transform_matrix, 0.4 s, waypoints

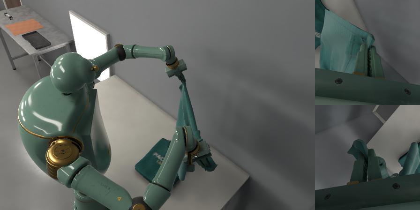R 550 -193 625, 53 0 -85, -85 0 -53, 4. L 549 377 621, 53 0 -85, 85 0 53, 3. Base. Camera 266 -762 1496, 9 73 -68, 100 -8 5
right matrix: -0.005 -0.849 0.529 0.550 -1.000 0.004 -0.004 -0.193 0.001 -0.529 -0.849 0.625; gripper: 0.004
left matrix: 0.001 0.851 0.525 0.549 1.000 -0.003 0.003 0.377 0.005 0.525 -0.851 0.621; gripper: 0.003
base: 0.000 0.000 0.000

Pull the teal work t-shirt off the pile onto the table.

right matrix: -0.008 -0.848 0.530 0.549 -1.000 0.006 -0.006 -0.192 0.002 -0.530 -0.848 0.626; gripper: 0.002
left matrix: -0.001 0.850 0.526 0.549 1.000 -0.001 0.003 0.379 0.003 0.526 -0.850 0.621; gripper: 0.001
base: -0.011 0.022 0.038
